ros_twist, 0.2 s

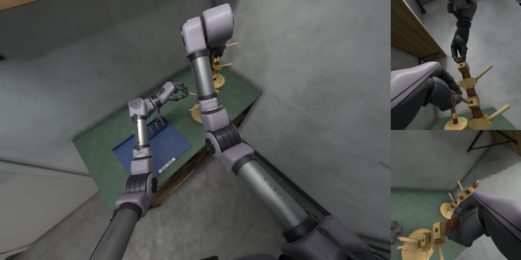R 699 -172 377, 2 0 -100, 95 -32 2, 24, tips 16 26 124, 22 65 125, 5 65 124, -12 43 56, -28 41 50. L 673 -62 254, 16 -85 -50, -46 38 -80, 0, tips 15 -38 123, 21 -48 124, 5 -56 125, -12 -42 56, -28 -40 52. Base. Camera 222 -13 753, 43 -9 -90, -21 -98 0

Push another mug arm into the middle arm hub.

right_twist: {linear: {x: 0.000, y: 0.000, z: 0.000}, angular: {x: 0.00, y: 0.00, z: 0.00}}
right_gripper: {position: 0.010}
right_thumb: {thumb_x: 0.000, thumb_y: 0.000, thumb_z: 0.000}
right_index: {index_x: 0.000, index_y: 0.000, index_z: 0.000}
right_middle: {middle_x: 0.000, middle_y: 0.000, middle_z: 0.000}
right_ring: {ring_x: 0.000, ring_y: 0.000, ring_z: 0.000}
right_little: {little_x: 0.000, little_y: 0.000, little_z: 0.000}
left_twist: {linear: {x: -0.003, y: -0.035, z: -0.013}, angular: {x: -0.11, y: -0.07, z: 0.09}}
left_gripper: {position: 0.000}
left_thumb: {thumb_x: 0.000, thumb_y: 0.000, thumb_z: 0.000}
left_index: {index_x: 0.000, index_y: 0.000, index_z: 0.000}
left_middle: {middle_x: 0.000, middle_y: 0.000, middle_z: 0.000}
left_ring: {ring_x: 0.000, ring_y: 0.000, ring_z: 0.000}
left_little: {little_x: 0.000, little_y: 0.000, little_z: 0.000}
cmd_vel: {linear: {x: 0.000, y: 0.000}, angular: {z: 0.00}}
